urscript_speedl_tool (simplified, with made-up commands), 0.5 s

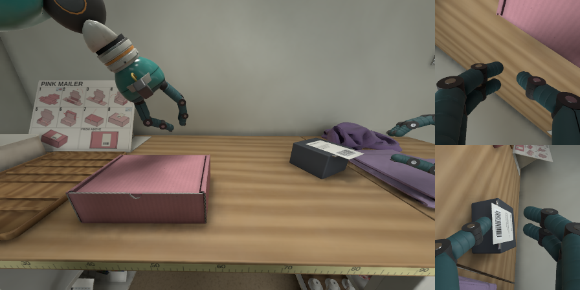R 396 117 290, -87 25 43, -12 -94 30, 38, tips 0 -28 146, 12 27 147, -12 27 146. L -106 82 360, 39 81 44, -82 52 -24, 17, tips 0 20 146, 12 -13 147, -12 -15 147. Base. Head 0 22. Camera 242, 0 37 93, 100 0 0

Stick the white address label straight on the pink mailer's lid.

right: speedl(in_tool([-0.010, -0.006, -0.010, -0.01, 0.01, -0.03]), a=5)
right: rq_move(179)
right: set_thumb([0.000, 0.000, 0.000])
right: set_index([0.000, 0.000, 0.000])
right: set_middle([0.000, 0.000, 0.000])
left: speedl(in_tool([-0.001, 0.000, 0.000, 0.00, 0.00, 0.00]), a=5)
left: rq_move(255)
left: set_thumb([0.000, -0.018, 0.000])
left: set_index([0.000, 0.014, -0.002])
left: set_middle([0.000, 0.017, -0.002])
set_base([0.000, 0.000, 0.000])
set_head([0.00, 0.00])
